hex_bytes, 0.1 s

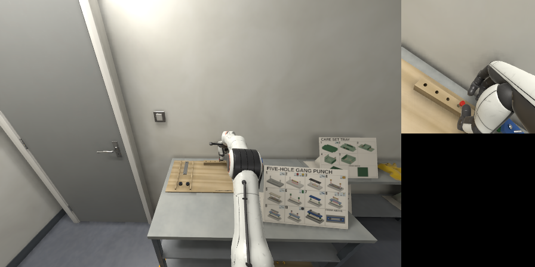R 161 676 875, 0 100 0, 1 0 100, 12, tips 25 43 154, 25 91 156, 9 62 105, -14 57 94, -30 56 85. Base. Camera 756, 0 46 89, 100 0 0

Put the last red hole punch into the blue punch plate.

7FF801827800800800E8F800800800800800800800800800800800800800800800800800800
